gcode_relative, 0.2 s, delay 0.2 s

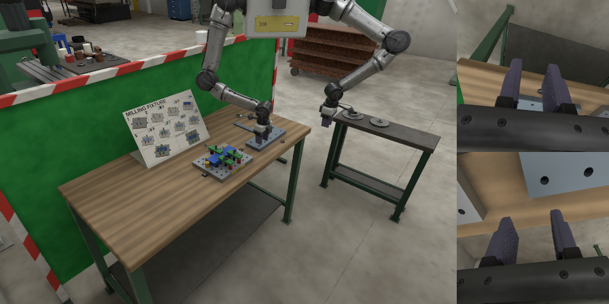R 282 -61 965, 0 -1 -100, -73 69 0, 42. L 250 279 1040, 0 0 -100, 79 -62 0, 28. Base. Camera 1514 -259 1739, -82 1 -57, 2 100 -1

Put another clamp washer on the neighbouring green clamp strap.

T1 G91 G1 X-28.6 Y37.0 Z-11.6
